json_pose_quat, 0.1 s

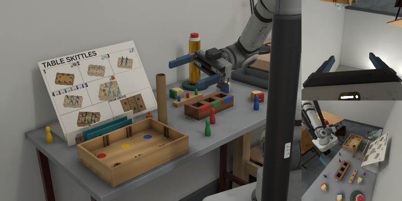R 308 156 297, -19 98 -7, -95 -20 -25, 110. Camera -613 614 641, 87 -33 -38, -37 -93 -5
{"arm": {"position": [0.308, 0.156, 0.297], "rotation": [0.496, -0.618, 0.390, 0.468], "gripper": 0.110}}

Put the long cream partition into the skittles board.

{"arm": {"position": [0.321, 0.164, 0.290], "rotation": [0.497, -0.631, 0.373, 0.464], "gripper": 0.070}}
